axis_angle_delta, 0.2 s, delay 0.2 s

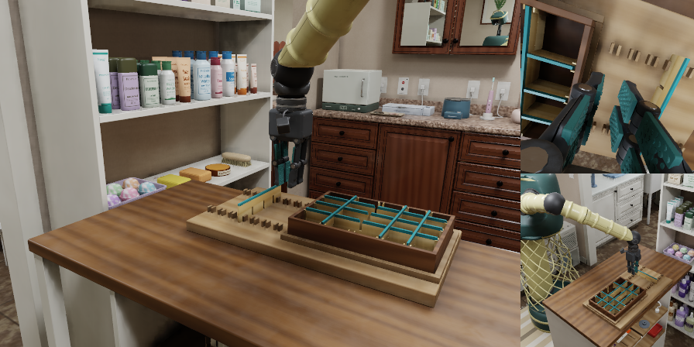R 851 -343 137, 0 0 -100, 41 91 0, 19. Base. Camera -4 -404 396, 95 14 -28, 15 -99 1

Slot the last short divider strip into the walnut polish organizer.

position: 1.9 7.7 -0.1; rotation: 0.55 -0.65 0.52 0.3
base: 0.0 0.0 0.0
